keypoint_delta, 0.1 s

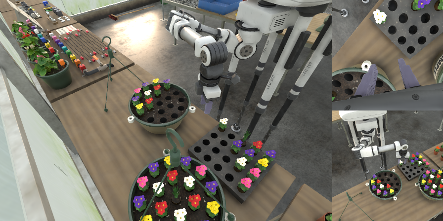R 129 498 483, 0 100 1, 14 1 -99, 42. Base. Camera 1557, -4 73 68, 100 5 0

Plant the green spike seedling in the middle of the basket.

R553501478502500500502500500 B500500500
